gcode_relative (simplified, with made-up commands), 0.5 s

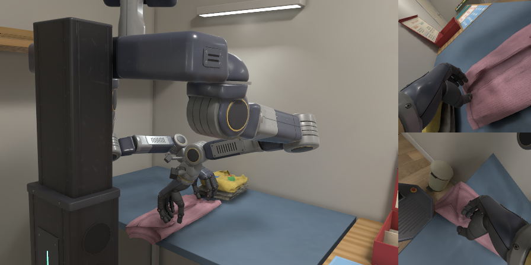R 277 82 42, 4 -16 -99, -16 97 -17, 32, tips 15 23 124, 21 70 125, 4 70 125, -13 71 122, -28 73 109. L 539 160 30, 5 -15 -99, -8 99 -15, 30, tips 15 -24 124, 21 -69 125, 4 -69 125, -12 -70 122, -28 -72 109. Base. Camera -482 -603 484, 78 61 -16, 62 -78 4

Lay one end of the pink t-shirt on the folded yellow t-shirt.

T1 G91 G1 X0.6 Y-6.3 Z-0.3
T2 G91 G1 X0.6 Y-4.3 Z0.2
